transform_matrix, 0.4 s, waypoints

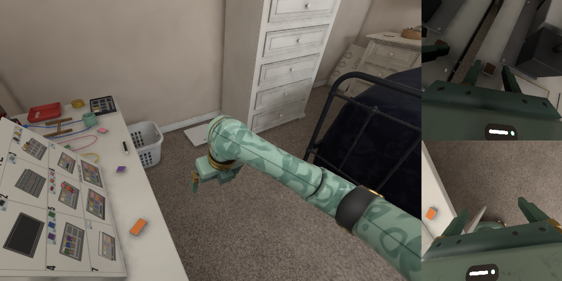R 545 -122 94, 27 6 -96, 18 -98 0, 110. L 658 619 33, 57 32 -75, 48 -87 -1, 47. Base. Camera 185 -21 541, 76 -19 -62, -25 -97 0
right matrix: 0.944 0.184 0.275 0.545 0.176 -0.983 0.055 -0.122 0.280 -0.004 -0.960 0.094; gripper: 0.110
left matrix: 0.661 0.485 0.573 0.658 0.361 -0.874 0.324 0.619 0.658 -0.008 -0.753 0.033; gripper: 0.047
base: 0.000 0.000 0.000

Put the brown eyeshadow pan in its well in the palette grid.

right matrix: 0.944 0.184 0.275 0.545 0.176 -0.983 0.055 -0.123 0.280 -0.004 -0.960 0.094
left matrix: 0.661 0.484 0.574 0.661 0.360 -0.875 0.324 0.622 0.659 -0.008 -0.752 0.025; gripper: 0.042
base: 0.000 0.000 -0.001
